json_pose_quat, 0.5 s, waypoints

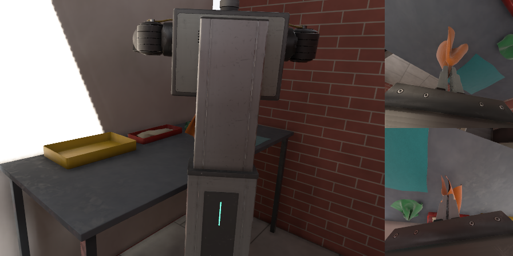R 435 -34 206, 5 21 -98, -98 19 -1, 2. L 458 79 205, -4 -21 -98, 98 -19 0, 7. Base. Camera -918 75 448, 97 3 -25, 4 -100 4
{"right": {"position": [0.435, -0.034, 0.206], "rotation": [0.084, -0.633, 0.767, 0.066], "gripper": 0.002}, "left": {"position": [0.458, 0.079, 0.205], "rotation": [0.067, 0.768, 0.632, -0.083], "gripper": 0.007}, "base": [0.000, 0.000, 0.000]}

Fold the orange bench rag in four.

{"right": {"position": [0.437, -0.039, 0.207], "rotation": [0.082, -0.640, 0.761, 0.066], "gripper": 0.000}, "left": {"position": [0.457, 0.075, 0.206], "rotation": [0.069, 0.760, 0.641, -0.082], "gripper": 0.000}}
